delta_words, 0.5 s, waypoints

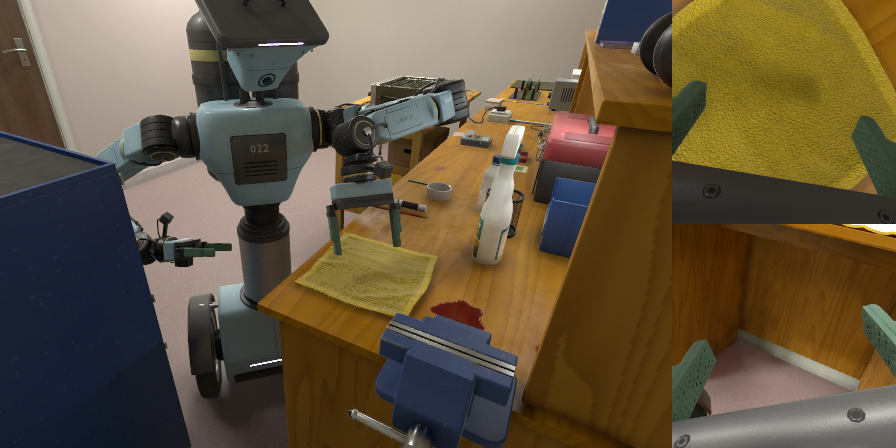R -299 539 861, 100 -4 -7, -8 -42 -90, 110. L 65 386 640, 13 88 -45, -97 1 -26, 109. Camera 1209, 1 47 88, 100 -1 0

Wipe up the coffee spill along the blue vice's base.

R down 1 L right 6 down 45 near 5 tipaway 3 tipleft 1 close 32
